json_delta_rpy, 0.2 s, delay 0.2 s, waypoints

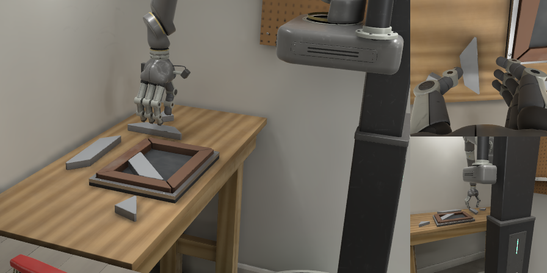R 578 -91 82, -1 0 -100, 13 99 0, 69, tips 0 -47 176, 30 46 178, 0 45 178, -30 45 178. Camera -153 1428 639, 33 -88 -35, -93 -36 3

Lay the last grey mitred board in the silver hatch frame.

{"arm": {"position": {"x": 22.1, "y": -25.7, "z": -21.1}, "rotation": {"roll": -0.1, "pitch": -0.5, "yaw": 5.0}, "thumb": {"thumb_x": 0.0, "thumb_y": -0.6, "thumb_z": 0.0}, "index": {"index_x": 0.0, "index_y": 0.4, "index_z": 0.0}, "middle": {"middle_x": 0.0, "middle_y": -0.3, "middle_z": 0.0}, "ring": {"ring_x": 0.0, "ring_y": -0.3, "ring_z": 0.0}}}
